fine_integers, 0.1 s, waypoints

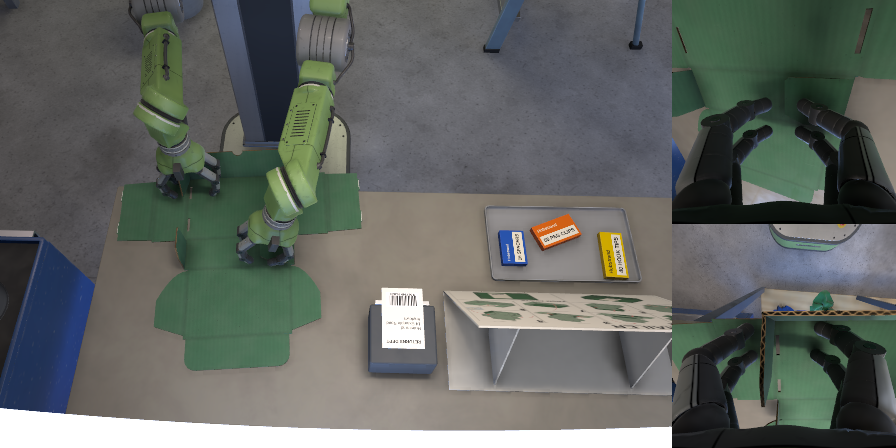R 452 -118 838, 2 0 -100, -10 100 0, 66, tips 18 -41 147, 18 42 146, -18 40 147, -18 -42 147. L 612 44 850, 5 -31 -95, -4 95 -32, 27, tips 19 22 145, 18 -21 146, -18 -21 146, -18 22 146. Base. Camera 1077 210 1898, -45 -1 -89, -2 100 0
45248,-11791,83752,-1535,31204,45,6613,1828,-4062,14654,1842,4152,14627,-1842,4028,14674,-1842,-4162,14671,61236,4448,85015,-806,30609,-4944,2701,1880,2160,14544,1842,-2140,14593,-1842,-2139,14605,-1842,2171,14618,0,0,0

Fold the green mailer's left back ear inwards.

44964,-11896,82204,-1553,31311,-128,6717,1819,-4060,14688,1842,4178,14819,-1842,4130,14649,-1842,-4169,14787,61169,4899,85181,-809,30608,-4987,3272,1841,2465,14740,1842,-2437,14674,-1842,-2476,14689,-1842,2441,14719,6,-10,-4
